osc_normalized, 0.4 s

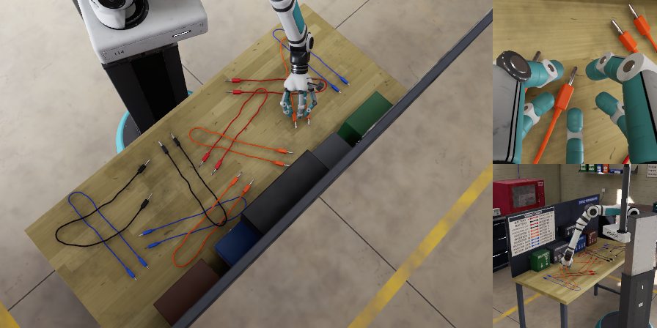R 378 469 50, 67 -22 -71, -51 -83 -22, 45, tips 0 -31 147, 29 -9 146, 18 25 146, -18 25 146, -29 -9 146. Base. Camera 868 15 1351, -27 15 -95, 37 93 4

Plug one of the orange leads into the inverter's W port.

[0.007, -0.036, -0.129, 0.000, 0.000, 0.000, 0.42, 0.000, 0.000, 0.000, 0.000, 0.000, 0.000, 0.000, 0.000, 0.000, 0.000, 0.000, 0.000, 0.000, 0.000, 0.000, 0.000, 0.000, 0.000]
